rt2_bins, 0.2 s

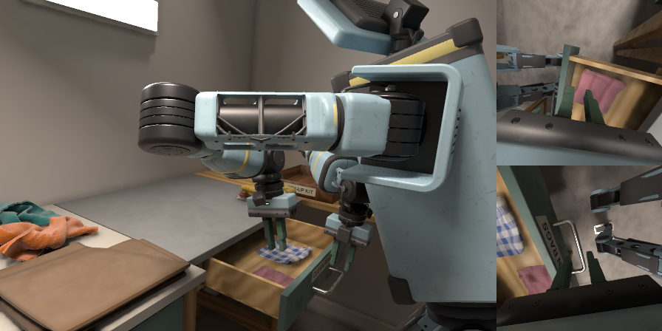R 170 -9 789, 9 1 -100, -100 -2 -9, 28. L 278 155 863, -23 -3 -97, 97 3 -23, 19. Base. Camera -58 792 1192, 55 -81 -19, -82 -57 7

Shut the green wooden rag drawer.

0 129 128 119 127 127 128 191 128 128 128 128 128 128 210 128 128 128
